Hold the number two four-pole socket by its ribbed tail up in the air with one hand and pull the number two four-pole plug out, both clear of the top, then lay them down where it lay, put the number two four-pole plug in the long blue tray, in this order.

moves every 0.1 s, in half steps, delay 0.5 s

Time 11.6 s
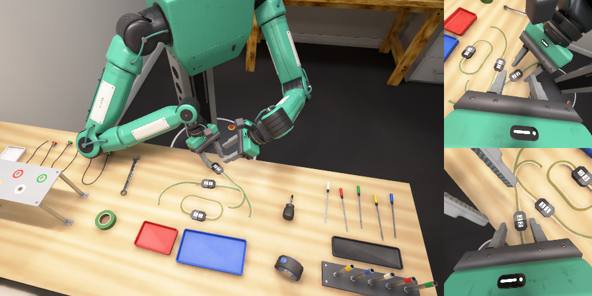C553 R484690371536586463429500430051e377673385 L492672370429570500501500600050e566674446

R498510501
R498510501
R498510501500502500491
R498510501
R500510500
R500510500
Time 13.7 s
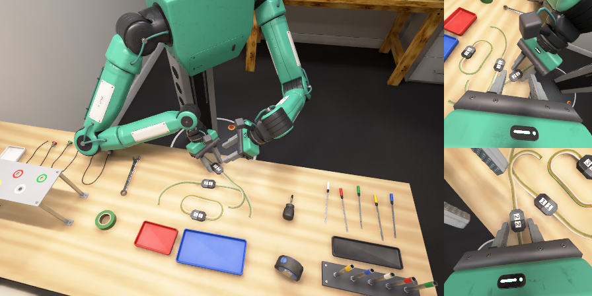C553 R483697370535586462427500431042e374673388 L492673370429570500501500600050e566674446

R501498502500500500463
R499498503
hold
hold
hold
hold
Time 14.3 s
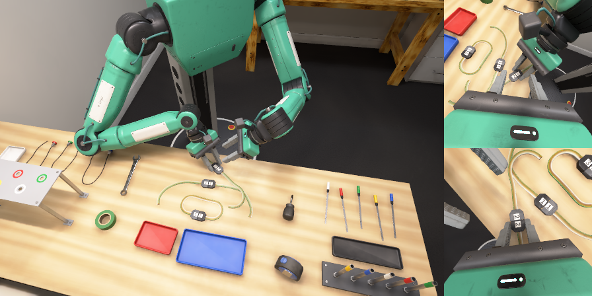C553 R483697370535586463427500431031e374673388 L492672370429570500501500600050e566674446

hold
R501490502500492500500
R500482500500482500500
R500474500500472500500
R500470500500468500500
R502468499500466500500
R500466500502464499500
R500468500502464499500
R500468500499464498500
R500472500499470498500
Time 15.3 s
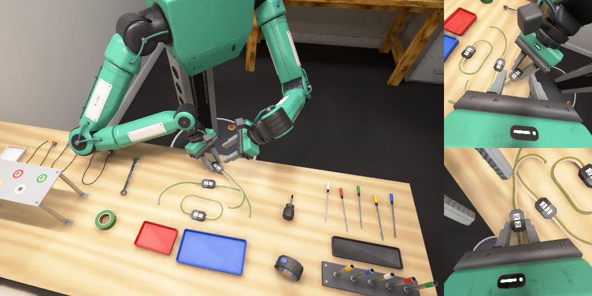C553 R483694370539586467436500423031e371668385 L492672370429570500501500600050e566674446

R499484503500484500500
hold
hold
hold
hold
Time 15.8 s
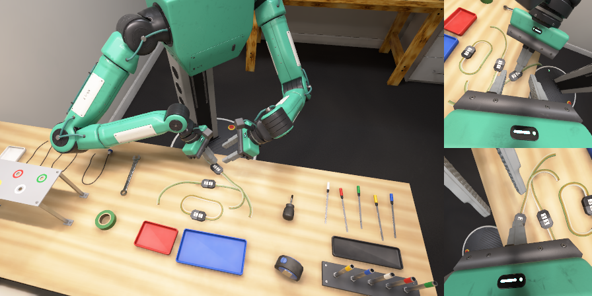C553 R483686369548586481464500407000e365656378 L492672370429570500501500600050e566674446

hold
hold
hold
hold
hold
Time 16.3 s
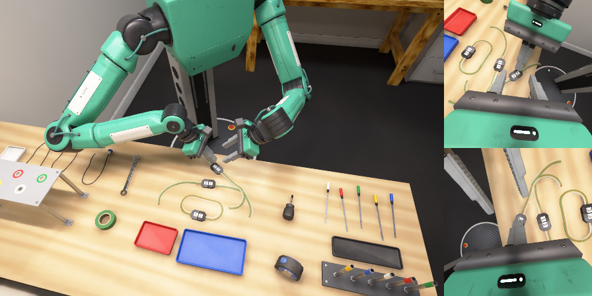C553 R482684369549586485470500404000e364653377 L492672370429570500501500600050e566674446

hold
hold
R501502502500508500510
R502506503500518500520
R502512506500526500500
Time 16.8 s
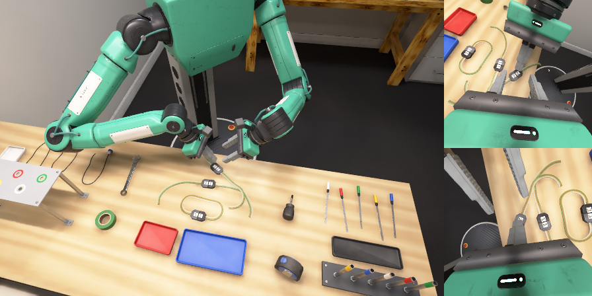C553 R482684369549586485470500404000e364653377 L492672370429570500501500600050e566674446

R501514504498532501511
R501516504498534501500
R501516504500534500512
R501516504500534500500
R500516507498532501507
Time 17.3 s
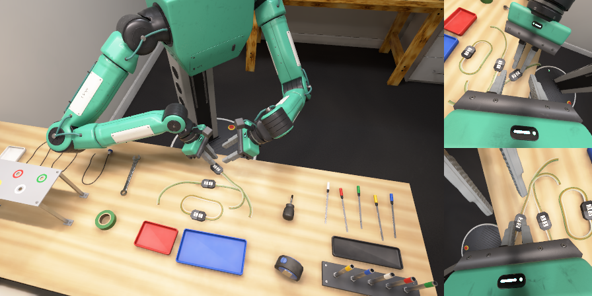C553 R483685369548586482465500406020e365655378 L492672370429570500501500600050e566674446

R502512506498528501500
R501508504500520500500
R499504503500510500500
hold
hold
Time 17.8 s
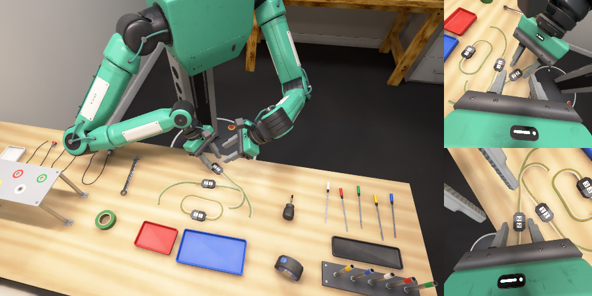C553 R483690370541586469438500421043e371666383 L492672370429570500501500600050e566674446

hold
R501502502
R501506502
R501510502
R500510500500498500492
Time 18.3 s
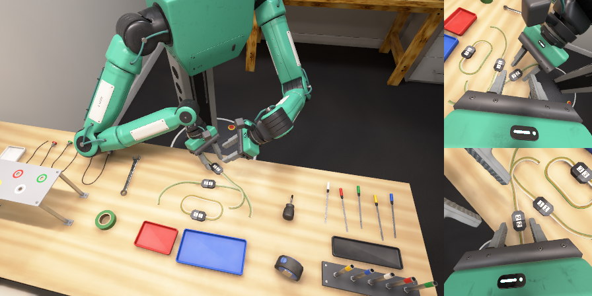C553 R483692370535586462427500431050e375672386 L492672370429570500501500600050e566674446

R500508500
R500508500
R499508503
R499508503
R499506503
R501504502
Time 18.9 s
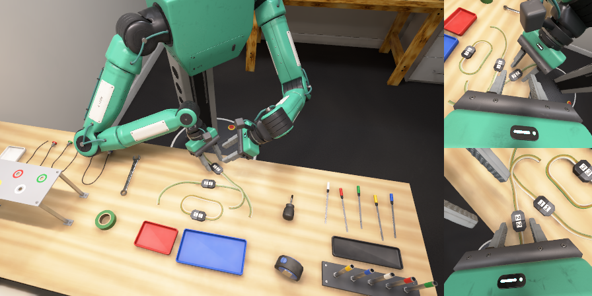C553 R483694370536586463428500431043e374672387 L492672370429570500501500600050e566674446

R501504502
R499504503
R501498502
R499498503
hold
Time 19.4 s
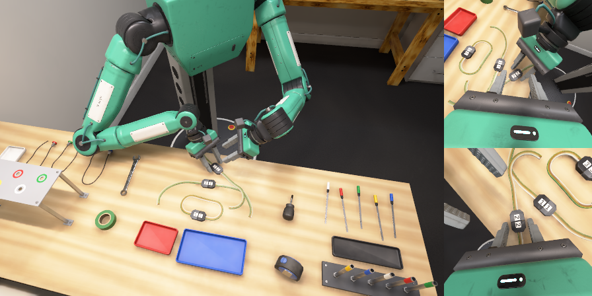C553 R482697370536586463428500431042e373672388 L492672370429570500501500600050e566674446

hold
hold
hold
R501498502500500500460
R501498502500500500460
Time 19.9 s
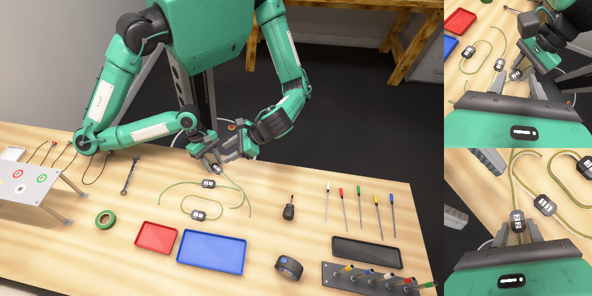C553 R483697370536586463428500431042e373672388 L492673370429570500501500600050e566674446

R501498502500500500490
R501498502498500501490
R499498503498500501490
R501498504500500500500
hold
R501498502
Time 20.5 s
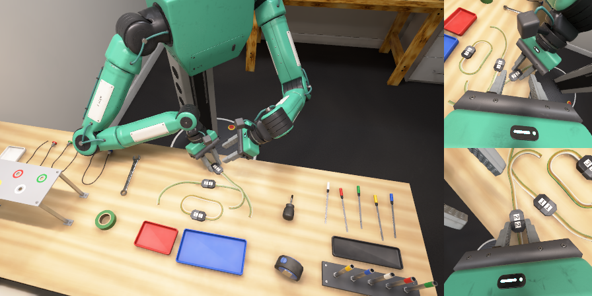C553 R482697370536586463428500431032e373672388 L492672370429570500501500600050e566674446

hold
hold
hold
R499496503500498500500
R499490503500490500500
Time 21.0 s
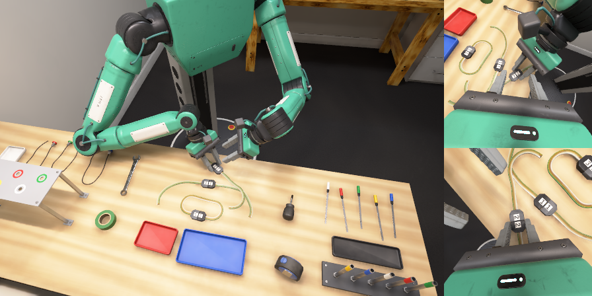C553 R483697370536586463428500431031e373672388 L492672370429570500501500600050e566674446

R501482502500482500500
R502476499500474500500
R500470500500468500500
R500466500499464498500
R500466500499464498500
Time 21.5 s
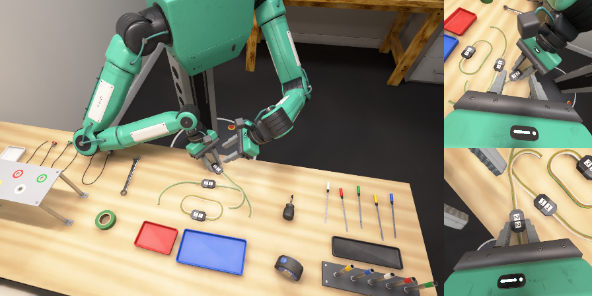C553 R483697370536586463428500430031e373672388 L492672370429570500501500600050e566674446

R500466500500464500500
R499468503500464500500
R500468500500464500500
R498468501500466500500
R498468501500466500500
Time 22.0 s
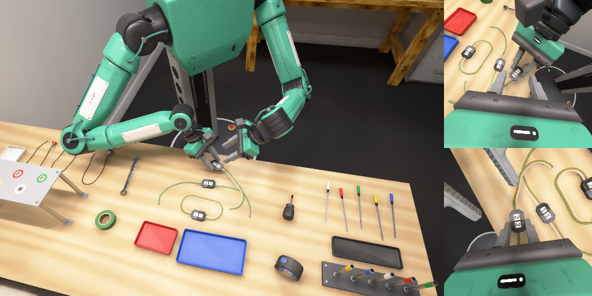C553 R482691369543586473447500415031e368662382 L492672370429570500501500600050e566674446

R498468501500466500500
R498474501500470500500
R499480503500478500500
hold
hold
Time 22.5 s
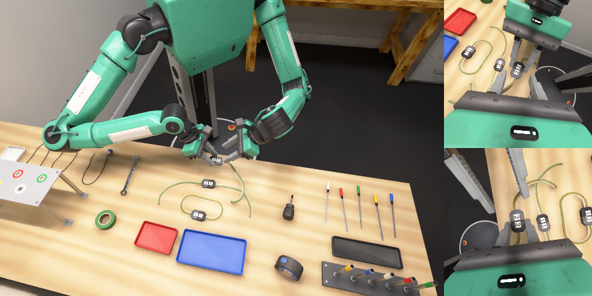C553 R482682369550586488477500403031e364650375 L492672370429570500501500600050e566674446

R501498502500500500500
hold
L499500503500500500496
L493510504
L486520504500498500496
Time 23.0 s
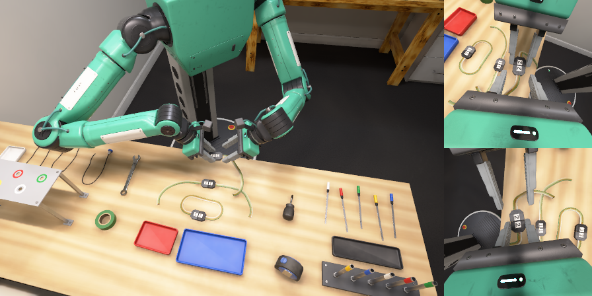C553 R482677369551586500500500400031e363644372 L492672370429570500501500600050e566674446

R499498503 L482524505
L480522506
L482514505
L485504503
L491500501
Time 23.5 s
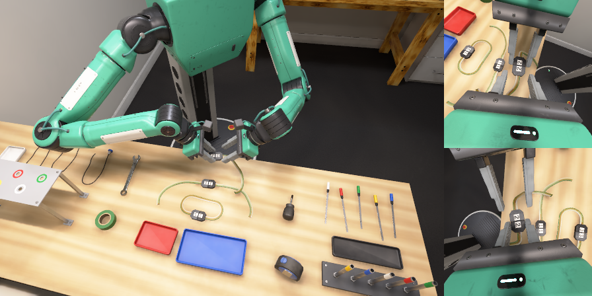C553 R482677369551586500500500400031e363645372 L491674370429570500500500600042e565675446

hold
hold
L501498504500500500460
L499498503500500500460
L499498503500500500468
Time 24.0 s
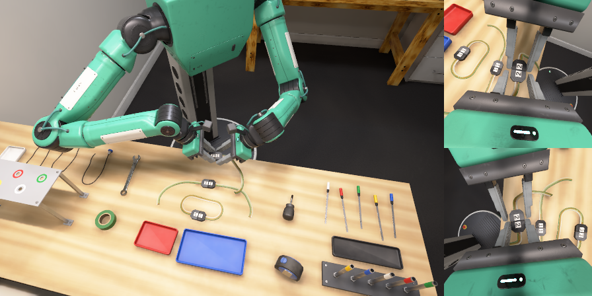C553 R482677369551586500500500400031e363644372 L486678370429570500500500600042e563677447

hold
hold
hold
L508498502498494501500
L516498502498490501500
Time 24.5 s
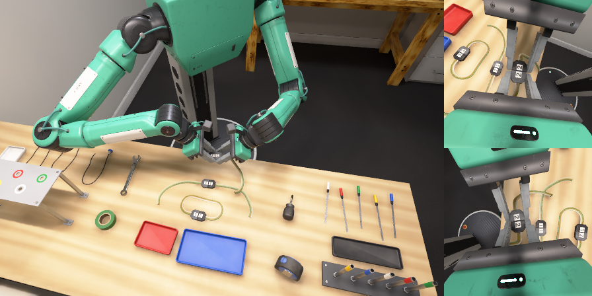C553 R482677369551586500500500400031e363644372 L486678370429570500500500600032e563677447

L521498503500502500500
L521498503499512498500
L520498501501502497500
L517498501501490497500
L517498501499498498500
L518498502500510500500
L517498501501502497500
